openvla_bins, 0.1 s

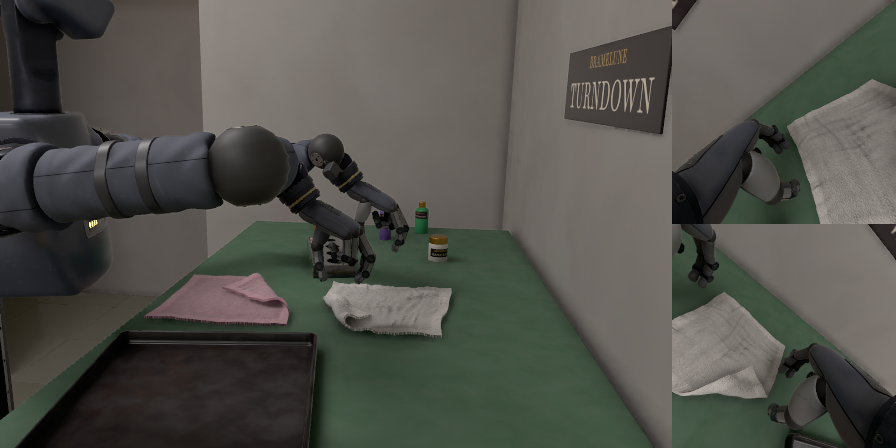R 9 87 1034, 3 98 20, 99 1 -15, 46, tips 15 16 125, 24 77 125, 6 78 125, -10 40 66, -21 39 60. L 91 43 1234, 4 97 22, -100 2 9, 46, tips 15 -16 125, 24 -77 125, 6 -78 125, -10 -40 66, -21 -39 60. Base. Camera 404, 1 -98 -21

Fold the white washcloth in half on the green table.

132 127 129 128 130 128 123 128 128 128 128 128 128 128 128 128 128 128 128 128 128 128 123 128 129 127 133 129 123 128 128 128 128 128 128 128 128 128 128 128 128 128 128 128 128 128 128
